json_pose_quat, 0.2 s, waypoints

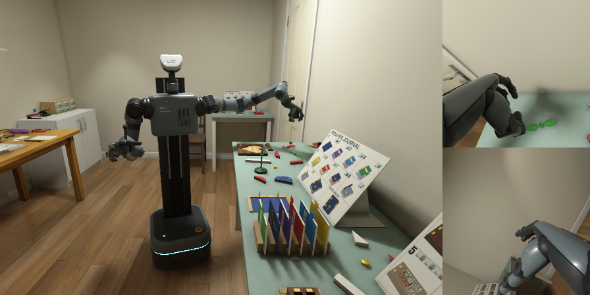R 533 -248 229, 81 56 17, 58 -82 -5, 96, tips 17 -13 122, 29 106 123, 6 107 125, -18 107 121. L 231 756 222, 18 5 -98, 29 -96 0, 16, tips 17 -24 107, 26 -69 109, 6 -44 75, -13 -40 67. Base. Camera 1560 -143 538, -91 27 -31, 28 96 1
{"right": {"position": [0.533, -0.248, 0.229], "rotation": [0.247, -0.618, -0.176, -0.725], "gripper": 0.096, "thumb": [0.017, -0.013, 0.122], "index": [0.029, 0.106, 0.123], "middle": [0.006, 0.107, 0.125], "ring": [-0.018, 0.107, 0.121]}, "left": {"position": [0.231, 0.756, 0.222], "rotation": [0.014, -0.985, -0.144, -0.092], "gripper": 0.016, "thumb": [0.017, -0.024, 0.107], "index": [0.026, -0.069, 0.109], "middle": [0.006, -0.044, 0.075], "ring": [-0.013, -0.040, 0.067]}, "base": [0.000, 0.000, 0.000]}

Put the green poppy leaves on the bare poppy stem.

{"left": {"position": [0.225, 0.764, 0.170], "rotation": [0.011, -0.985, -0.153, -0.076], "thumb": [0.017, -0.023, 0.107], "index": [0.026, -0.069, 0.108], "middle": [0.006, -0.043, 0.075]}}
